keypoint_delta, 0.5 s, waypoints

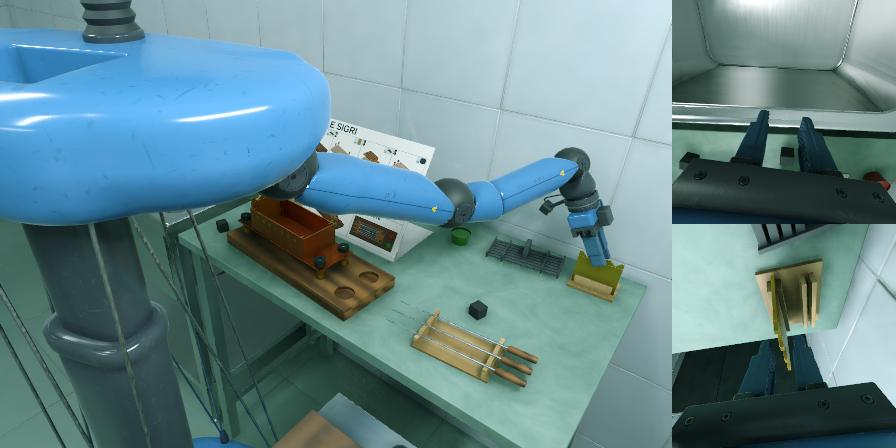R 590 613 879, 38 87 -31, 64 0 77, 25. L -309 603 1410, 4 100 -5, 76 0 65, 36. Base. Camera 704, 0 51 86, 100 0 0

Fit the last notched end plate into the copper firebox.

R499505501516500518485500479 L500500500 B500500500
